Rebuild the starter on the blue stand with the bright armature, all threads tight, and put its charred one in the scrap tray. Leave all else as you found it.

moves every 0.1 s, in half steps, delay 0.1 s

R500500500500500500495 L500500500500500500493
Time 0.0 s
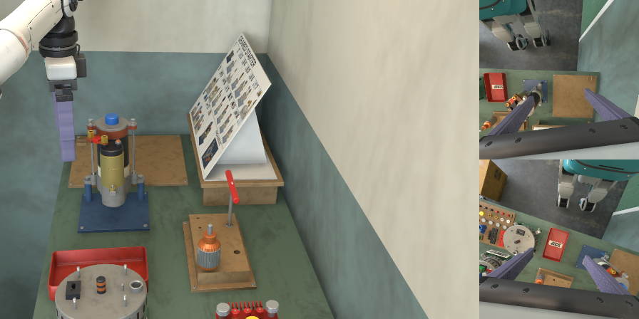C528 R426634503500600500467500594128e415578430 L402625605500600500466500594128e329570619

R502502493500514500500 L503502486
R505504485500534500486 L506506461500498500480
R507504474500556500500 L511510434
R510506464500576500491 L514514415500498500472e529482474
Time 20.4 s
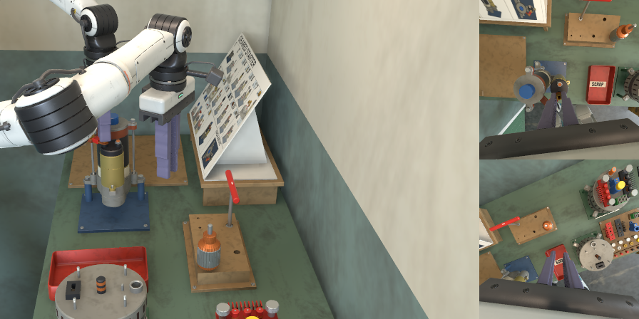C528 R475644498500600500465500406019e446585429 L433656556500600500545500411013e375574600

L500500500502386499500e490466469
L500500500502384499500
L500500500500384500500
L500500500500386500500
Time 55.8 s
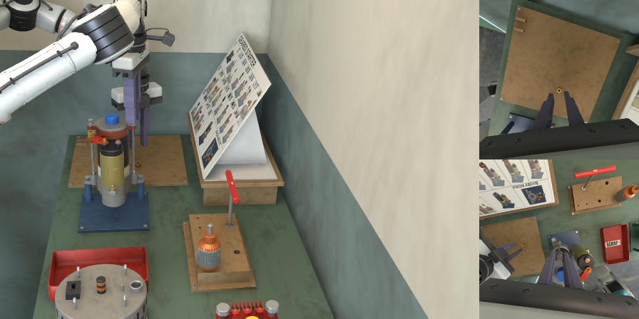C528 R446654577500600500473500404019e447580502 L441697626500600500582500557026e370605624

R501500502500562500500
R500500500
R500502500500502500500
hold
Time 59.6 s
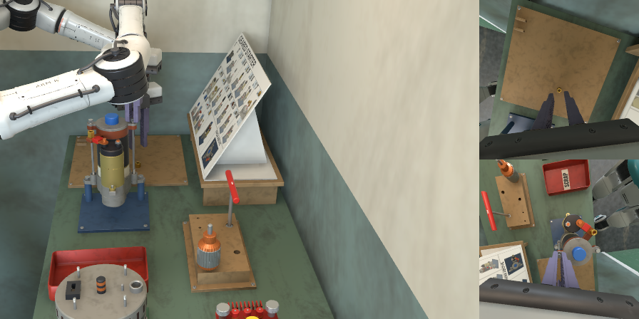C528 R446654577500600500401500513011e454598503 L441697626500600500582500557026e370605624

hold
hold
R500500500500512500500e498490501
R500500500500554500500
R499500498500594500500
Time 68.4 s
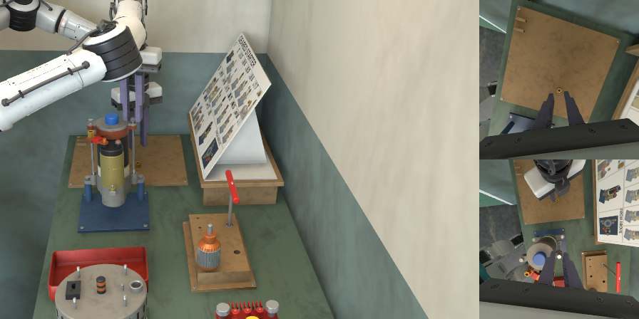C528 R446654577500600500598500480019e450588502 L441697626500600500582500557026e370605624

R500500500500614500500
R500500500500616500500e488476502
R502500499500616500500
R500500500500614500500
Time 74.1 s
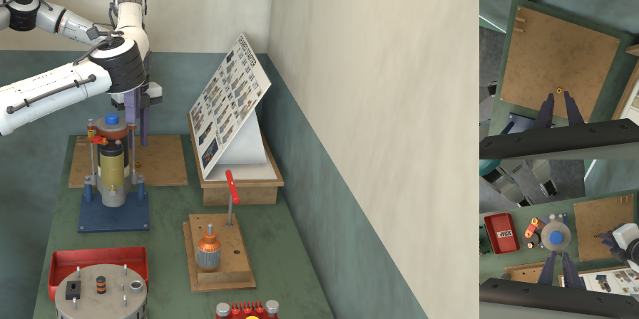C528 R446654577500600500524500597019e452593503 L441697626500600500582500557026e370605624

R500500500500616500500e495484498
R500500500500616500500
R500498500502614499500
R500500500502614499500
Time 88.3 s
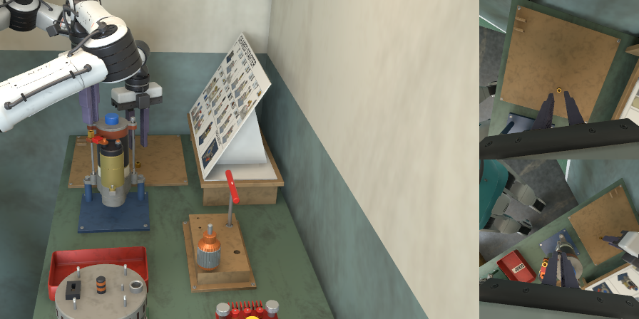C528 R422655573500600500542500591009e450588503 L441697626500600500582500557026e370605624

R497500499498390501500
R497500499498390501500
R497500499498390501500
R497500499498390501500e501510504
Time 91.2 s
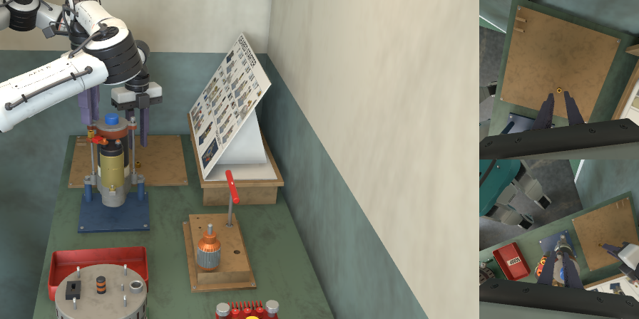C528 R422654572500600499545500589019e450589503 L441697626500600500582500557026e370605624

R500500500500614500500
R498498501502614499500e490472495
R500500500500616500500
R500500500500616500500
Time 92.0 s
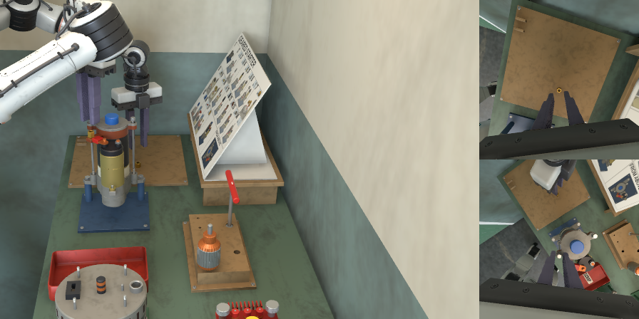C528 R422654572500600500580500440019e445578502 L441697626500600500582500557026e370605624

R500500500500614500500
R500500500499614498500
R500500500499616498500
R500500500500616500500e472464500
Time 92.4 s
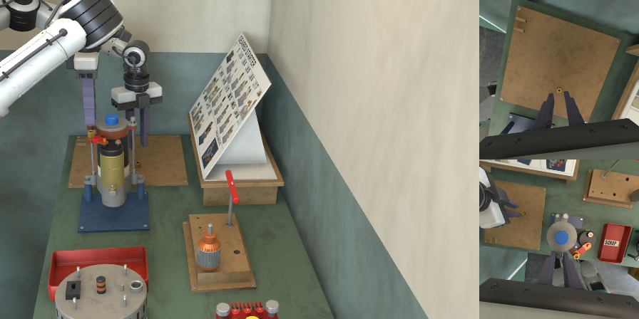C528 R422654572500600500505500400019e441572502 L441697626500600500582500557026e370605624

R499500498500606500481
R500498500500566500500
R500500500500524500500
hold
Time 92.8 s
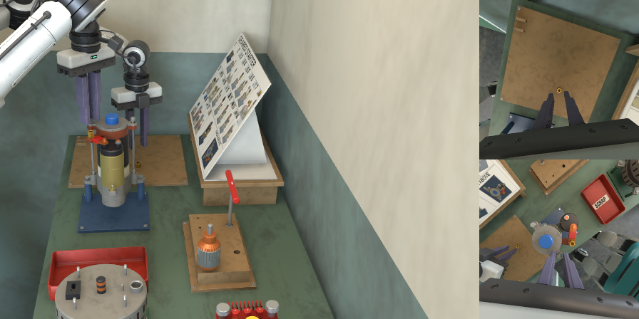C528 R422654572500600500438500421015e436565502 L441697626500600500582500557026e370605624

hold
hold
R499500498500490500500
R499500498500452500500
R499500498500410500500
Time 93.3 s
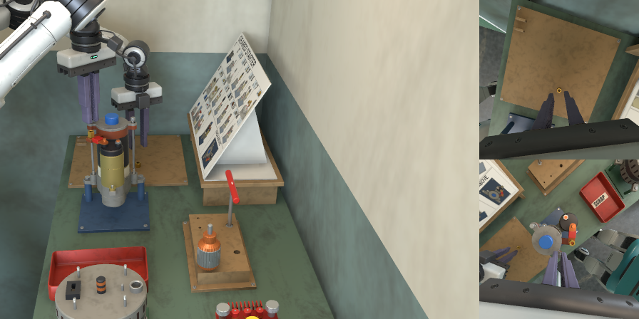C528 R422654573500600500439500421009e436565502 L441697626500600500582500557026e370605624

R499500498500390500500
R499500498500386500500
R499500498500386500500
R499500498500386500500
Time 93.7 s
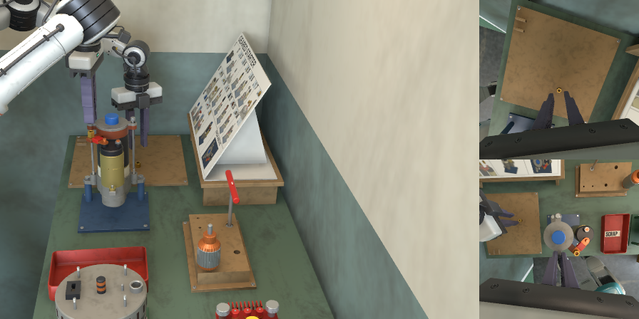C528 R422654573500600500509500400009e441572502 L441697626500600500582500557026e370605624

R499500498498386501500
R499500498498386501500
R499500498500386500500e513524501
R499500498500386500500
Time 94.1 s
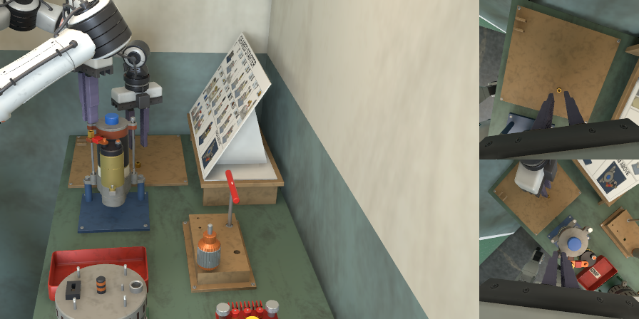C528 R422654573500600500582500442009e446578502 L441697626500600500582500557026e370605624

R499500498498386501500
R499500498498386501500
R499500498498388501500
R497500499498388501500
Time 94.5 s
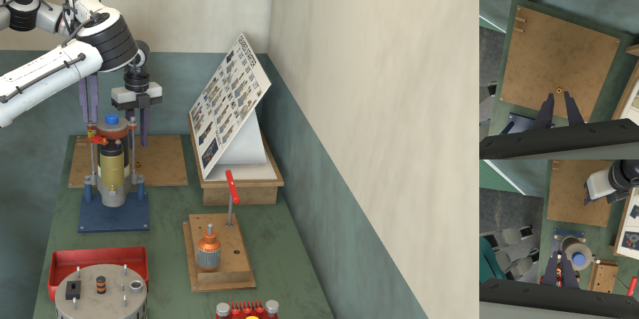C528 R422654573500600500597500525009e449584503 L441697626500600500582500557026e370605624

R497500499498386501500e506518504
R497500499499386503500
R497500499499386503500
R497500499498386501500
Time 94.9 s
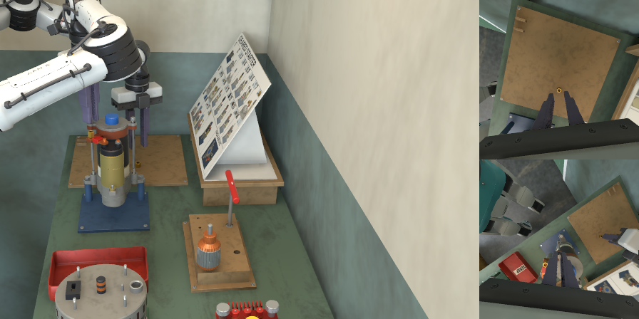C528 R422654573500600500545500589009e450589503 L441697626500600500582500557026e370605624

R497500499500386500500
R497500499500386500500
R497500499498388501500e501514504
R497500499498388501500
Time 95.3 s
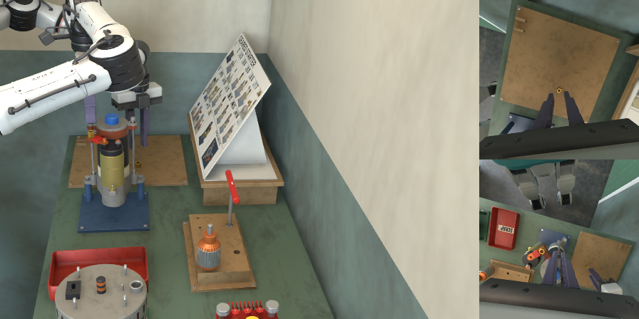C528 R422654573500600500461500592009e452594504 L441697626500600500582500557026e370605624

R497500499498386501500
R497500499498386501500
R497500499498386501500
R499500498500394500500
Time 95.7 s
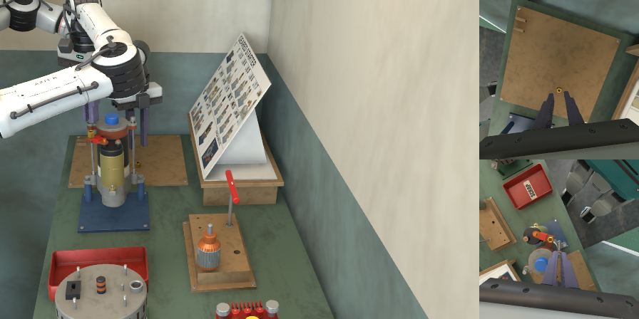C528 R422654573500600500405500531009e452597505 L441697626500600500582500557026e370605624

R499500498500434500500
hold
hold
R499500498498500501500
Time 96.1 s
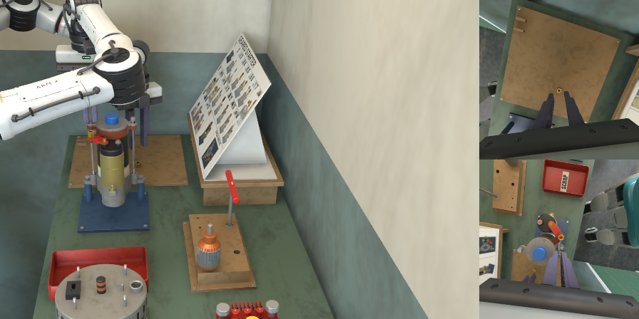C528 R422654573500600500402500481009e453599505 L441697626500600500582500557026e370605624

hold
hold
R499500498500500500510
hold
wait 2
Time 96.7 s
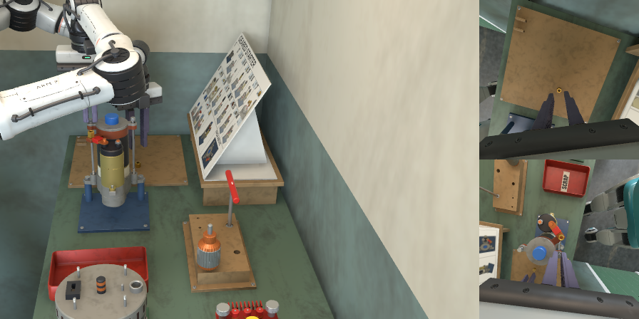C528 R422654572500600500402500480015e453599505 L441697626500600500582500557026e370605624

R500500500500510500500
R501500502500550500500e497486499
R500500500500592500500
R500500500500612500500
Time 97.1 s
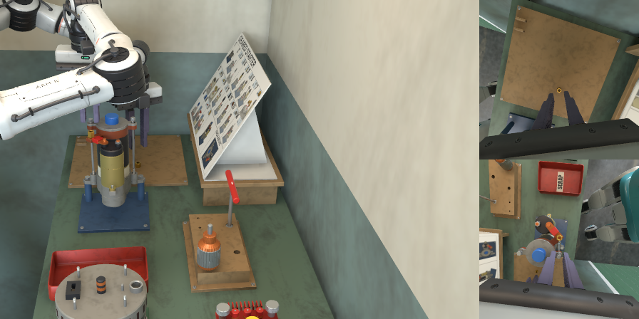C528 R422654572500600500400500496019e452598505 L441697626500600500582500557026e370605624

R498500501500614500500
R500500500500614500500
R501500502500616500500
R500500500500616500500e496478495
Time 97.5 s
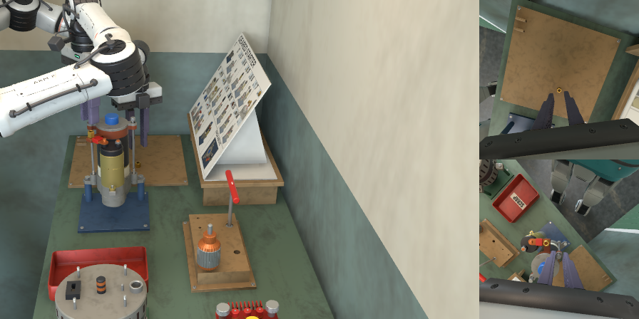C528 R422654572500600500431500573019e452595504 L441697626500600500582500557026e370605624

R500500500500616500500
R500500500502616499500
R500500500502614499500
R500500500500614500500e493476494
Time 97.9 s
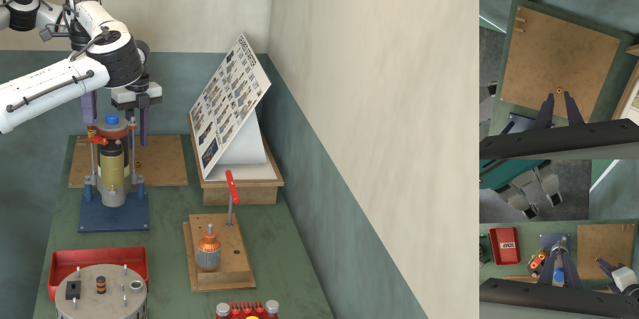C528 R422654572500600500513500599019e451591504 L441697626500600500582500557026e370605624

R500500500501616502500
R500500500500616500500
R500500500500614500500
R500500500500614500500
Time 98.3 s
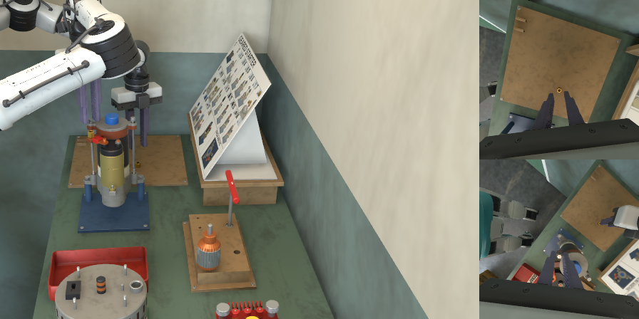C528 R422654572500600500584500554019e449586503 L441697626500600500582500557026e370605624

R500500500500616500500e488472496
R500500500502616499500
R500498500502614499500
R500500500500614500500
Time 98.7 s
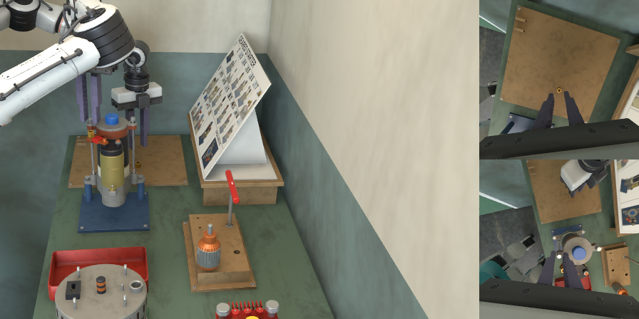C528 R422654572500600500596500470019e447580502 L441697626500600500582500557026e370605624

R500500500500616500500
R500500500500616500500e478468500
R500500500500614500500
R500500500500614500500
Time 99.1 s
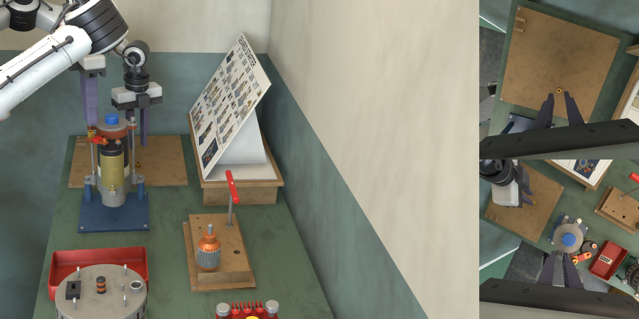C528 R422654572500600500539500408019e443574502 L441697626500600500582500557026e370605624

R500500500500608500481
R500500500500566500500
R500500500500522500500
hold
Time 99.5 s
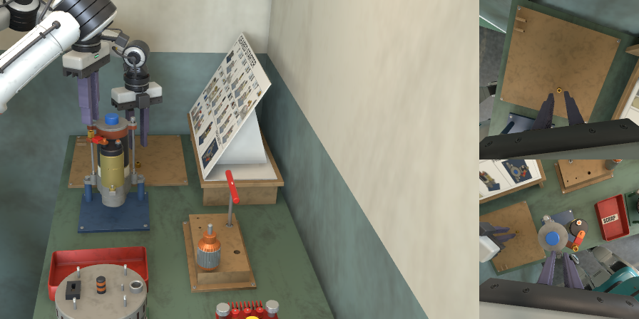C528 R422654572500600500469500405019e439569502 L441697626500600500582500557026e370605624

hold
hold
R499500498500492500500
R499500498500452500500
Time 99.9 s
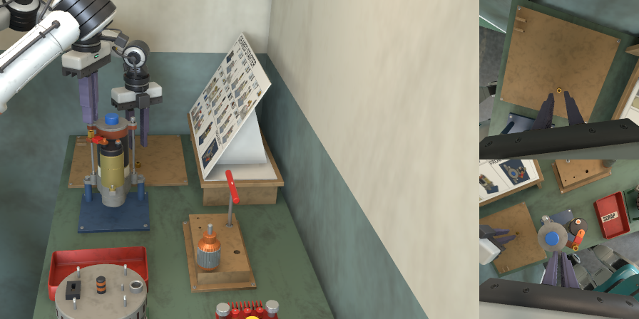C528 R422654573500600500468500405009e439569502 L441697626500600500582500557026e370605624

R499500498498408501500
R499500498498388501500
R499500498500386500500e520526501
R500500500500386500500
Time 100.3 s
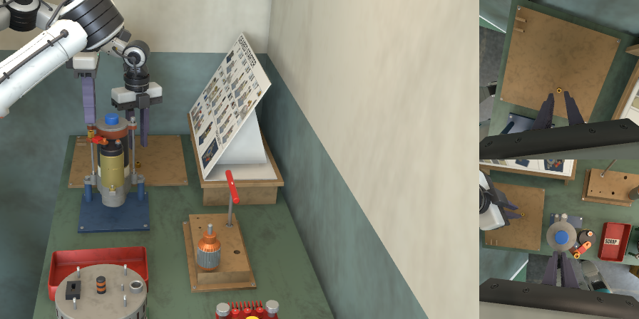C528 R422654573500600500524500403009e443574502 L441697626500600500582500557026e370605624

R500500500500384500500
R500498500500384500500
R500498500500386500500
R500500500498386501500
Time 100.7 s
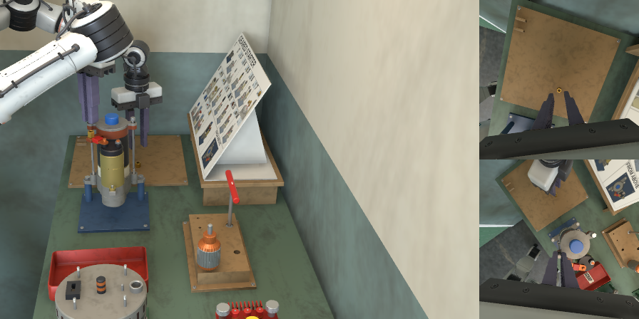C528 R422654572500600500590500456009e447580502 L441697626500600500582500557026e370605624

R500500500498384501500e510522503
R498500501500384500500
R498500501500386500500
R498498501500386500500
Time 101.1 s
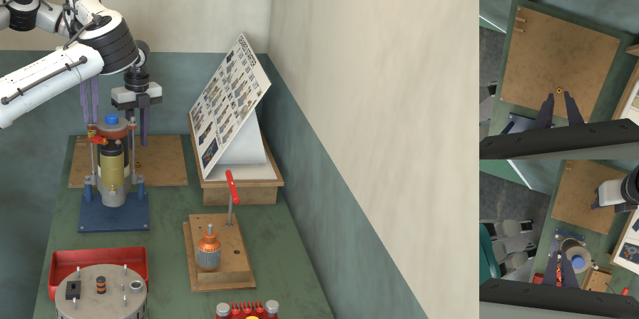C528 R422654572500600500591500541009e449585503 L441697626500600500582500557026e370605624

R497498499498384501500
R497500499498384501500
R497500499498384501500e503514503
R497500499499384503500
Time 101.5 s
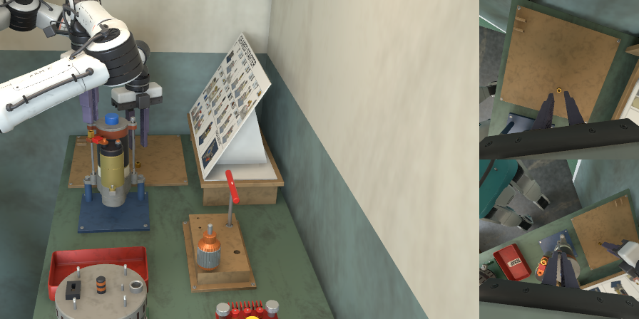C528 R422654573501600500528500596009e451591504 L441697626500600500582500557026e370605624

R497500499498386501500
R497498499498386501500
R497498499498384501500
R497500499498384501500
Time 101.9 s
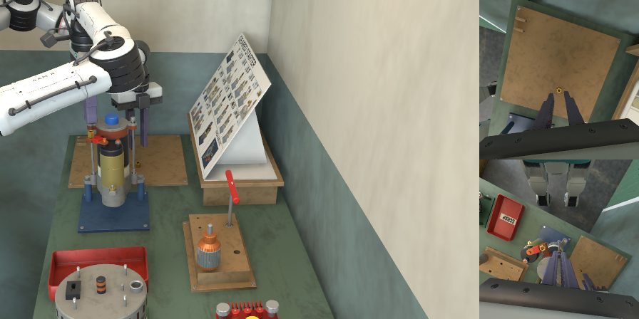C528 R422654573500600500445500583009e452594504 L441697626500600500582500557026e370605624

R497500499500384500500
R497500499500384500500
R499500498498394501500e501506502
R499500498498434501500
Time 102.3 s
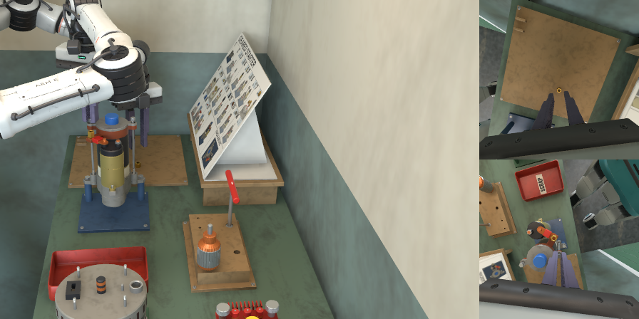C528 R422654573500600500401500510009e453598505 L441697626500600500582500557026e370605624

R499500498500476500500
hold
hold
R499500498498500501510
hold
